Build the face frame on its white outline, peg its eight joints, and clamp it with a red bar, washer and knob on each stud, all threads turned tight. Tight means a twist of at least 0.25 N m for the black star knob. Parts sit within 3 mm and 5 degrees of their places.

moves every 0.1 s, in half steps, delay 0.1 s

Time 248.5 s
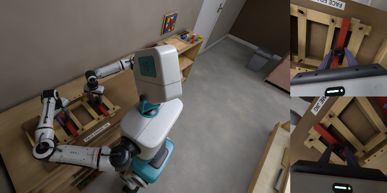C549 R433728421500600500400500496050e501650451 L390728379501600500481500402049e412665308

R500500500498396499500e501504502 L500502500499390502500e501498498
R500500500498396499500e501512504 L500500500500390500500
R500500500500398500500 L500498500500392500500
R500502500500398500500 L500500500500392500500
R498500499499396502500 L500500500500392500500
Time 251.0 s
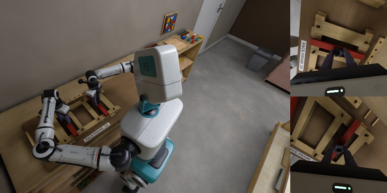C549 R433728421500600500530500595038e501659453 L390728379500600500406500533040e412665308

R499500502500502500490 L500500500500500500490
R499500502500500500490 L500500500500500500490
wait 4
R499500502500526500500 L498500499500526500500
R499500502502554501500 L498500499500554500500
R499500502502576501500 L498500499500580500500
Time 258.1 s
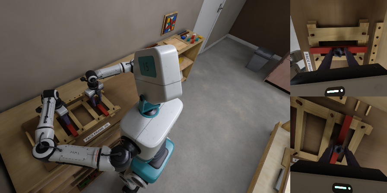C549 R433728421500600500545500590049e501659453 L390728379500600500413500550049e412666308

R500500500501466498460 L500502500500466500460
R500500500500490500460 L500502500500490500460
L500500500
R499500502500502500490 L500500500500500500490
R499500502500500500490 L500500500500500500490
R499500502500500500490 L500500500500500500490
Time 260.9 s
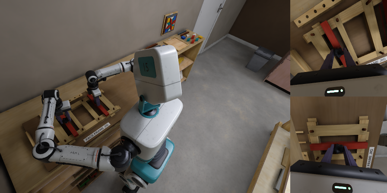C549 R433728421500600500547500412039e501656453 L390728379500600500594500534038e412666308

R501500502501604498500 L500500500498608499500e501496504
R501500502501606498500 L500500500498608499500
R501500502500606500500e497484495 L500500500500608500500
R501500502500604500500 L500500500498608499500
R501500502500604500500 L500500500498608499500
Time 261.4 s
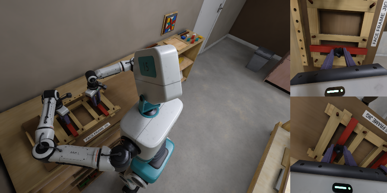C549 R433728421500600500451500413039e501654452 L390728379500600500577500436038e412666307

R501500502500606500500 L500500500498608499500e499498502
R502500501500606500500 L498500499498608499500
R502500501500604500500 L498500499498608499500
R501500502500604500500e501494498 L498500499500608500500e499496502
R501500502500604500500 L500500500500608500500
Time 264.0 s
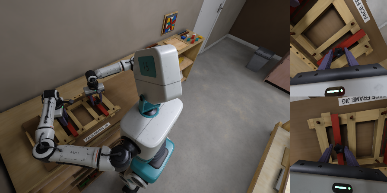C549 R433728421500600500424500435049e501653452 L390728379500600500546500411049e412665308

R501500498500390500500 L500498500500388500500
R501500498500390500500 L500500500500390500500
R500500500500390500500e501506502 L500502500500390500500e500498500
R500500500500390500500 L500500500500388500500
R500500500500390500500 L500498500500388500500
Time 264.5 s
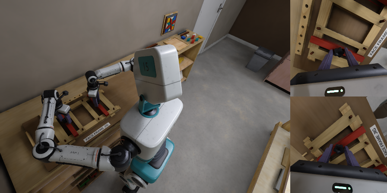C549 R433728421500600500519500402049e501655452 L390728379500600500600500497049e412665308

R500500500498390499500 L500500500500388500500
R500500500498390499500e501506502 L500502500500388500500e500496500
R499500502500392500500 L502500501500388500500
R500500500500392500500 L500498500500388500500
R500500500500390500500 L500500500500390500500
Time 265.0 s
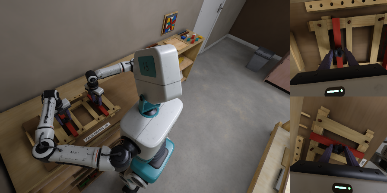C549 R433728421500600500595500468049e501657453 L390728379500600500550500587049e412666308

R500500500500390500500e500502500 L500502500500390500500e500496500
R500500500500390500500 L500500500500388500500
R498500499500390500500 L500498500500388500500
R500500500500390500500 L500500500500388500500
R500500500500390500500 L500502500500388500500e498500499
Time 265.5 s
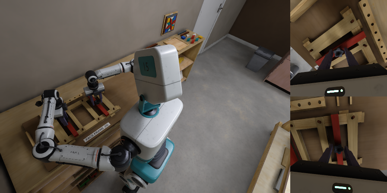C549 R433728421500600500575500567049e501659453 L390728379500600500448500586049e412666308

R500500500500394500500 L500500500500392500500
R500500500500412500500 L500500500500410500500
R500502500500434500460 L500500500500434500460
R500500500500464500460 L500500500500464500460
R500500500500488500460 L500500500500488500460
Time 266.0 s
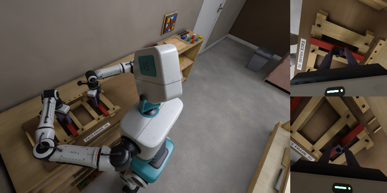C549 R433729421500600500506500600049e501659453 L390728379500600500403500523049e412666308

R500500500500498500460
R499500502502500501490
R499500502502502501490
R499500502500502500490
L498500499500500500490
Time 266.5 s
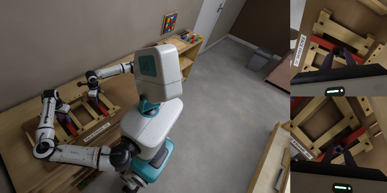C549 R433729421500600499501501600038e501660453 L390728379501600500402501518039e412666308

L500500500500500500490
L500500500500500500490e499494498
Le499494498
hold
hold
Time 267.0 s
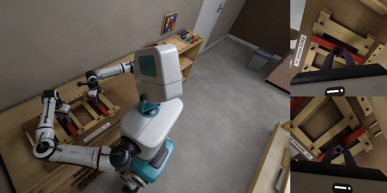C549 R433729421500600499501501600038e501660453 L390728379501600500402501518038e412666308

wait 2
R499500502502522501500 L498500499500524500500
R499500502502550501500 L498500499500552500500
R499500502500574500500 L498500499502576501500
R499500502501590498500e504498501 L498500499502594501500e501496498
R499500502502598499500 L498500499500600500500
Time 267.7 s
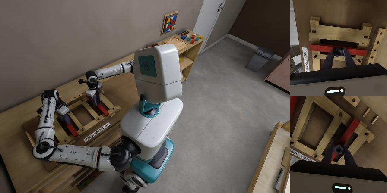C549 R433729421500600499543501590038e501659453 L390728379500600499419501559038e412666308

R499500502501600498500 L498500499502602501500
R501500502501600498500 L498500499502602501500
R501500502501600498500 L498500499500602500500e498498499
R501500502501600498500 L498500499500604500500
R501500502501600498500 L498500499501604498500
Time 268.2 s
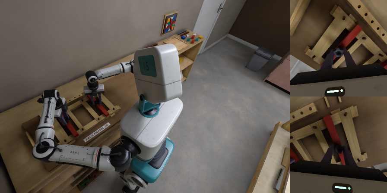C549 R433729421500600500600500508038e501658453 L390728379500600499514501599038e412666308

R501500502501600498500e499498498 L498500499501602498500e501496498
R501500502501600498500e497490495 L498500499501602498500
R501500502501600498500 L498500499501602498500
R501500502501600498500 L500500500501604498500
R501500502501600498500 L499500502501604498500
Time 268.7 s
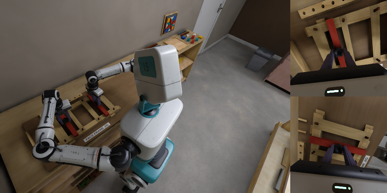C549 R433729421500600500572500430038e501657453 L390728379500600499586501552038e412666308

R501500502500600500500 L499500502501602498500e501498498
R501500502500600500500 L500500500501602498500
R501500502500600500500 L500500500501604498500
R501500502500600500500 L500500500499604498500
R502500501500598500500e502498501 L500500500499602498500e501494504
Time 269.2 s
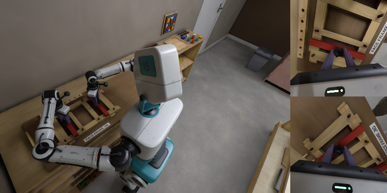C549 R433729421500600500475500403038e501655452 L390728379499600500586501448038e412666307

R502500501500598500500e502490499 L500500500499602498500
R502500501500600500500 L500500500499602498500
R502500501500600500500 L500500500498602499500
R502500501500598500500 L500500500498600499500
R502500501500582500500 L500500500498586499500e501498504
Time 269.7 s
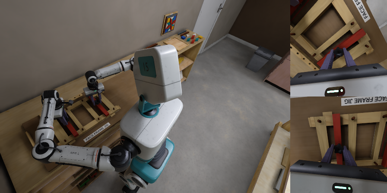C549 R433729421500600500407500463038e501652451 L390728379500600500507500400038e412666307

R502500501500560500500 L500500500498564499500
R502500501500536500500 L500500500498536499500
L500500500499516502500
hold
hold
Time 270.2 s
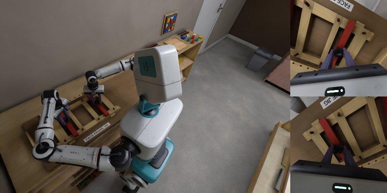C549 R433729421500600500401500490038e501652451 L390728379500600500478500402038e412666307

R500500500500504500522 L500500500500504500522
hold
hold
hold
hold
hold
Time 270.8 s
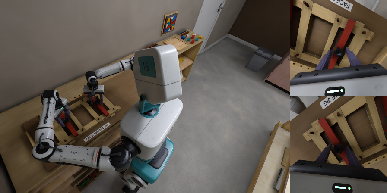C549 R433729421500600500400500491060e501652451 L390728379500600500477500403060e412666307

R500498500 L500498500
R500490500 L500490500
R500478500 L500480500
R502462501 L501462498
R506448500 L500446494
R521440500 L499438481
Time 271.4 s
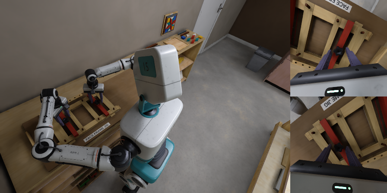C549 R433722421500600500400500491060e502648451 L390722379500600500476500403060e412663307

R538438498 L500440463e500470471
R560444500 L500446440e502470449
R575456500e557466534 L500454423
R577464499 L500464423498500499500
R569470498 L500470432
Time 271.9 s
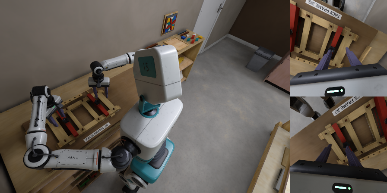C549 R448708421499600500400499491060e515638459 L390707364500600501476500403060e413656293

R550482499 L499482450
R531490500 L498488470
R515496500 L499496487
R504498501
hold
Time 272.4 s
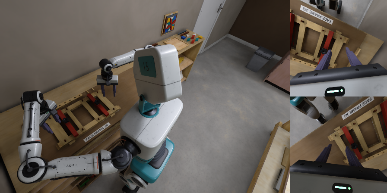C549 R458704421500600500400500491060e521636462 L390703355500600500476500403060e414656286

hold
hold
hold
hold
hold
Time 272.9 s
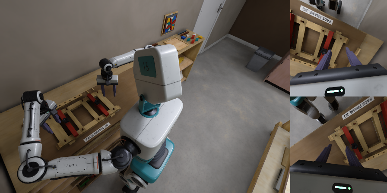C549 R458704421500600500400500491060e521636462 L390703355500600500476500403060e414656287

hold
hold
hold
hold
hold
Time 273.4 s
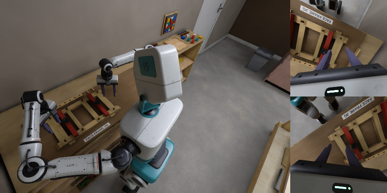C549 R458704421500600500400500491060e521636462 L390704355500600500476500403060e414656287

done
